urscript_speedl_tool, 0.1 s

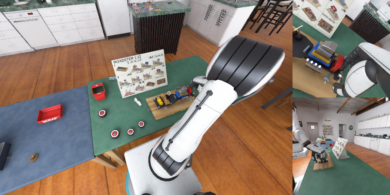R 364 654 548, 0 100 0, -31 0 95, 24, tips 21 35 177, 21 99 178, 9 61 104, -14 57 90, -31 57 82. Base. Camera 733, 0 79 61, 100 0 0

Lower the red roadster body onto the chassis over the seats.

speedl(in_tool([0.003, -0.003, -0.022, 0.00, 0.00, 0.00]), a=5)
rq_move(210)
set_thumb([0.000, 0.000, 0.000])
set_index([0.000, 0.000, 0.000])
set_middle([0.000, 0.000, 0.000])
set_ring([-0.001, 0.001, 0.011])
set_little([0.000, 0.000, 0.000])
set_base([0.000, 0.000, 0.00])
